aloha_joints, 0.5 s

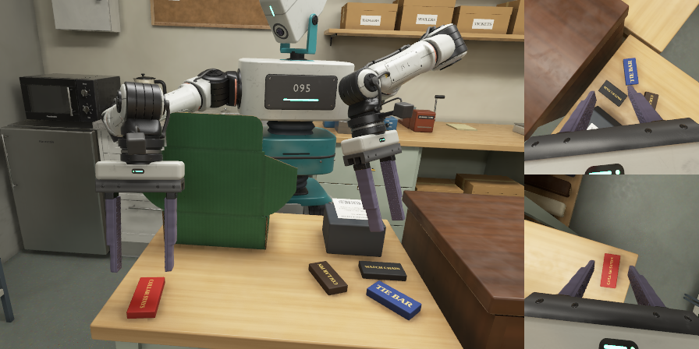R joints 72 45 -54 74 -116 94 -156, 614 -365 83, 25 -2 -97, -6 -100 0, 73. L joints 117 10 -118 85 97 -76 104, 558 80 119, 32 20 -92, 56 -83 1, 69. Torso joints 383. Base. Camera 1144 -256 417, -93 14 -32, 14 99 3
[2.038, 0.179, -2.051, 1.479, 1.685, -1.324, 1.809, 0.54, 1.260, 0.786, -0.946, 1.283, -2.018, 1.644, -2.728, 0.57, 0.383, 0.000, 0.000, 0.000]

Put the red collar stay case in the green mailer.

[1.869, -0.036, -2.105, 1.071, 1.607, -1.274, 1.650, 0.54, 1.258, 0.788, -0.946, 1.286, -2.017, 1.642, -2.729, 0.57, 0.383, 0.000, 0.000, 0.000]
